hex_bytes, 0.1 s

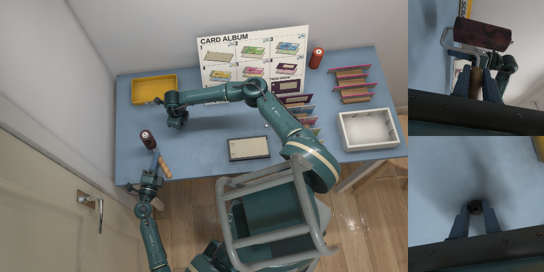R -197 1303 586, -1 100 1, 28 -1 96, 24. L -269 1224 414, 21 2 98, 0 -100 2, 21. Base. Camera 2119, -7 93 37, 100 7 0

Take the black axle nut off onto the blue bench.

8078008077F97FA7FEAD2800800800800800800FEF800800800
